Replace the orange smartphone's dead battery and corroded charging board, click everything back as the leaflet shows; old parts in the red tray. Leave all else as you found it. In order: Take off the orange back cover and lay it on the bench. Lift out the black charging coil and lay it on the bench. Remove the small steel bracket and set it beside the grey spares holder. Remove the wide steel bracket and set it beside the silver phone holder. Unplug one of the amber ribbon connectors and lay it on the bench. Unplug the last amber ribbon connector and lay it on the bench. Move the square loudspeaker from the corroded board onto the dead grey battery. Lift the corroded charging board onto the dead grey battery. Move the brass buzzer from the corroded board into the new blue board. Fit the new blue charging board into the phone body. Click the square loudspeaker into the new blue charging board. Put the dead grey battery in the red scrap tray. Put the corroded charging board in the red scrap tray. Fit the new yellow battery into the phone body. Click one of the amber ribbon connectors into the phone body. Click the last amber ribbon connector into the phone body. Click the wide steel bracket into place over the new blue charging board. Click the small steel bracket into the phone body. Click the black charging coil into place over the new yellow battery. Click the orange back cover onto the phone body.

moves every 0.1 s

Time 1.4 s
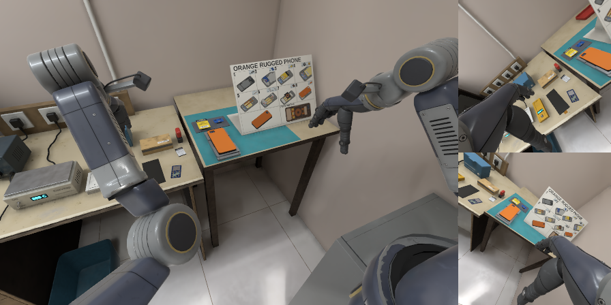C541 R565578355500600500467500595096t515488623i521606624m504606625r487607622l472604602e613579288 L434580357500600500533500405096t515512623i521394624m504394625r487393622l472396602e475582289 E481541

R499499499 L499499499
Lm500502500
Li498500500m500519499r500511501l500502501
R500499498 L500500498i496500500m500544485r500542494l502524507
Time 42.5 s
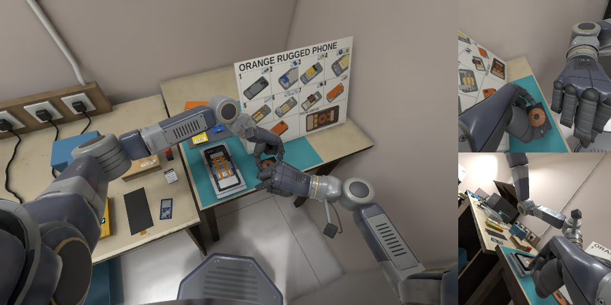C556 R523635310437574522430433524000t521544580i517546624m506543574r490540566l478539560e597619223 L536637332516590460407500463030t515485624i515424625m506455563r490457556l478458551e430597310 E506556

L547501519e547490516
L538510516e541495508
L527519511e531501502
L513520506
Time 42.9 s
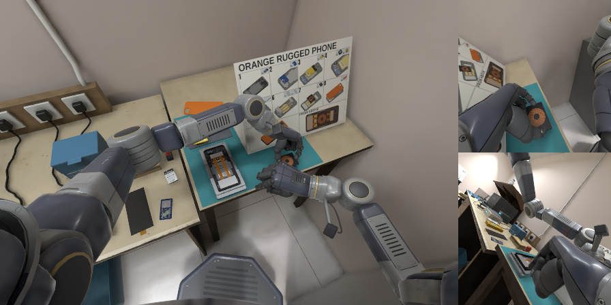C556 R523636310437574521430433524000t521544580i517546624m506543574r490540566l478539560e596619223 L551643338516590460407500463030t515485624i515424625m506455563r490457556l478458551e448595314 E506556

L503516502
L499510500
L499505499
L499502500
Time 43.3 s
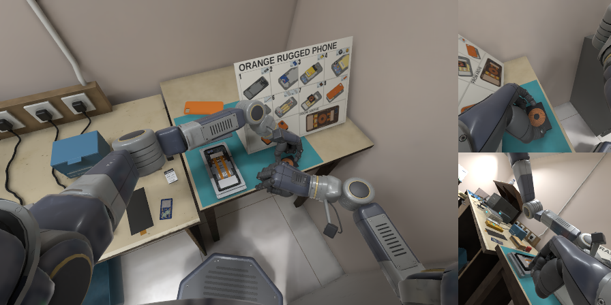C556 R523636310437574522430433524000t521544580i517546624m506543574r490540566l478539560e597619223 L552647338516591461407501463030t515485624i515424625m506455563r490457556l478458551e450597313 E506556

hold
L499500499
hold
hold
hold
R499499499
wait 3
Lt500489499i501510499m500500501r500500501
L499499499t500494499i500504499m500501505r500501502l501501503
L499498499t499500500i500498500m500499507r500501505l501503505
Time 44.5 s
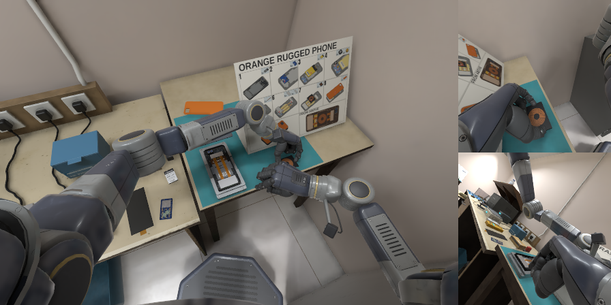C556 R523635310437574522430433524000t521544580i517547624m506543574r490540566l478539560e596619223 L551647338516591461407500463030t515484624i515424626m506456564r490457557l478458552e450597313 E506556

L499496499t500502500i500496500m500501510r500502505l500502504
L499493499t500503500i500496500l500501503
L499492499r500500502
Lt500501500i500499500r500500502l500500502
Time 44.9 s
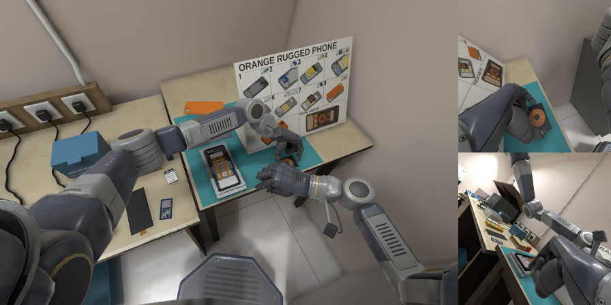C556 R523635310437574522430433524000t521544580i517547624m506543574r490540566l478539560e596619223 L551645338516591461407500463033t515486624i515420625m506457574r490459562l478461556e450596313 E506556

L500497500r500500502
Lr500500502l500500502
L500499499r500500502
Ll501500502
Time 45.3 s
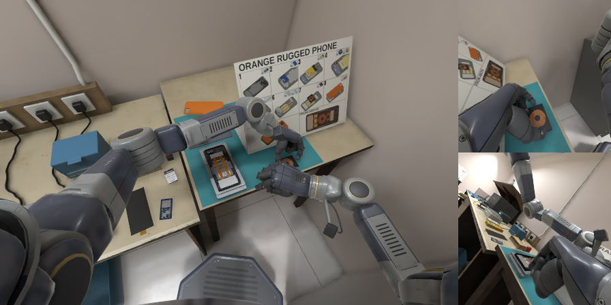C556 R523635310437574522430433524000t521544580i517547624m506543574r490540566l478539560e596619223 L552644338516591461407501463033t515487624i515420625m506457574r490459565l478461559e450596314 E506556

hold
Lr500501501
L498499498
hold
hold
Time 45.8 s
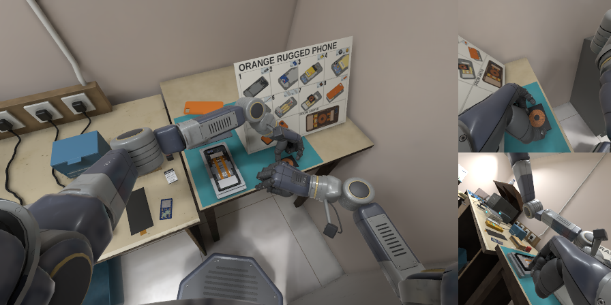C556 R523635310437574522430433524000t521544580i517547624m506543574r490540566l478539560e597619223 L551644338516591461407501463033t515487624i515420625m506457574r490460566l479461560e449596313 E506556

hold
L497492499t500495500i500505500
L492486497
L480486491t500495500i500505500e477498499
